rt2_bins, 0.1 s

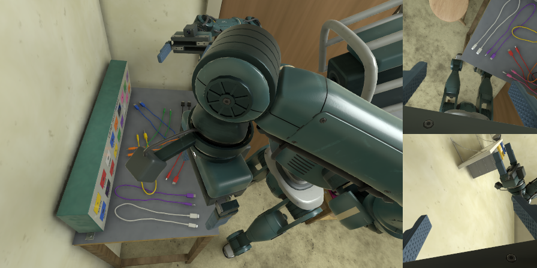R 401 -246 459, 56 83 -1, -80 55 24, 110. L 472 99 444, 0 0 -100, 0 -100 0, 110. Base. Camera 560 215 740, -33 -56 -76, -93 34 15

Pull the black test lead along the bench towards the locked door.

0 138 121 126 163 155 120 0 128 128 128 128 128 128 0 128 128 128
